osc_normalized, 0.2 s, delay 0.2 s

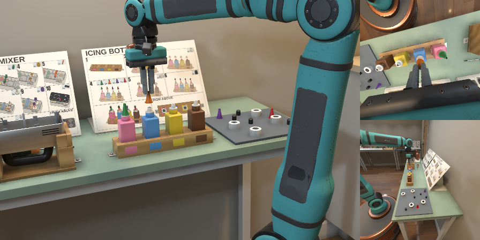R 519 40 185, -1 0 -100, 39 92 0, 7. Camera -494 848 506, 70 -64 -31, -68 -73 -4

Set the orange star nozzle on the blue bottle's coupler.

[0.000, -0.002, -0.067, 0.000, 0.000, 0.000, 1.00]
